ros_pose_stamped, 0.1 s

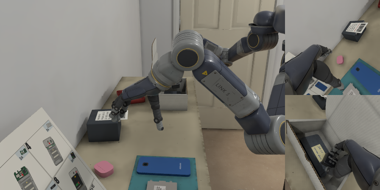R 477 -182 916, 1 1 -100, 87 50 2, 33, tips 15 20 124, 24 68 125, 6 67 125, -10 42 56, -22 42 51. L 554 424 1030, 8 -3 -100, -94 34 -9, 96, tips 15 12 123, 21 -106 124, 4 -106 125, -13 -107 122, -28 -104 102. Base. Camera 455 1028 1343, 13 -92 -37, -99 -13 -4
right_pose: {position: {x: 0.4769, y: -0.1820, z: 0.9157}, orientation: {x: 0.499, y: 0.866, z: 0.008, w: 0.003}}
right_gripper: {position: 0.0327}
right_thumb: {thumb_x: 0.0152, thumb_y: 0.0198, thumb_z: 0.1243}
right_index: {index_x: 0.0237, index_y: 0.0676, index_z: 0.1252}
right_middle: {middle_x: 0.0060, middle_y: 0.0674, middle_z: 0.1251}
right_ring: {ring_x: -0.0103, ring_y: 0.0420, ring_z: 0.0558}
right_little: {little_x: -0.0218, little_y: 0.0417, little_z: 0.0507}
left_pose: {position: {x: 0.5541, y: 0.4244, z: 1.0302}, orientation: {x: -0.574, y: 0.818, z: -0.037, w: 0.025}}
left_gripper: {position: 0.0960}
left_thumb: {thumb_x: 0.0150, thumb_y: 0.0120, thumb_z: 0.1231}
left_index: {index_x: 0.0211, index_y: -0.1057, index_z: 0.1242}
left_middle: {middle_x: 0.0040, middle_y: -0.1062, middle_z: 0.1253}
left_ring: {ring_x: -0.0125, ring_y: -0.1069, ring_z: 0.1216}
left_little: {little_x: -0.0281, little_y: -0.1044, little_z: 0.1022}
base: {forward: 0.0000, left: 0.0000, turn_left: 0.000}

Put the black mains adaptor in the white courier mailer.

right_pose: {position: {x: 0.4763, y: -0.1824, z: 0.8867}, orientation: {x: 0.499, y: 0.866, z: 0.009, w: 0.004}}
right_gripper: {position: 0.0181}
right_thumb: {thumb_x: 0.0171, thumb_y: 0.0405, thumb_z: 0.1195}
right_index: {index_x: 0.0224, index_y: 0.0568, index_z: 0.1223}
right_middle: {middle_x: 0.0055, middle_y: 0.0584, middle_z: 0.1221}
right_ring: {ring_x: -0.0105, ring_y: 0.0422, ring_z: 0.0556}
right_little: {little_x: -0.0214, little_y: 0.0417, little_z: 0.0505}
left_pose: {position: {x: 0.5539, y: 0.4243, z: 1.0304}, orientation: {x: -0.574, y: 0.818, z: -0.037, w: 0.024}}
base: {forward: 0.0000, left: -0.0001, turn_left: 0.000}
